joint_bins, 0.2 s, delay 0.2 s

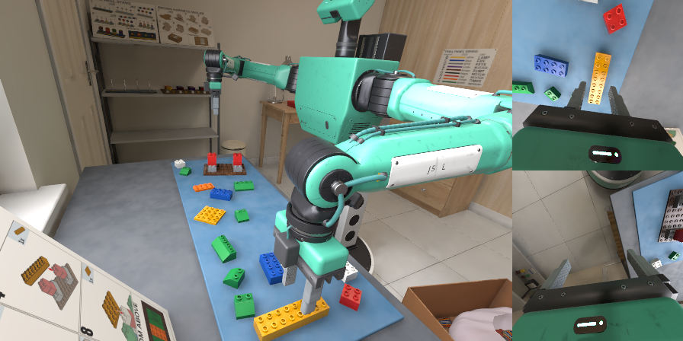R joints 100 67 -90 123 -82 96 -113, 464 -319 192, 0 -2 -100, 18 98 -2, 110. L joints 88 72 -95 83 90 -83 11, 581 570 74, 0 0 -100, 0 100 0, 44. Torso joints 513. Base. Camera 776 788 401, -40 -82 -40, -91 42 6

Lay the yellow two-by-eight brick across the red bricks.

128 128 128 128 128 128 128 255 123 126 127 125 127 133 127 103 128 128 128 128
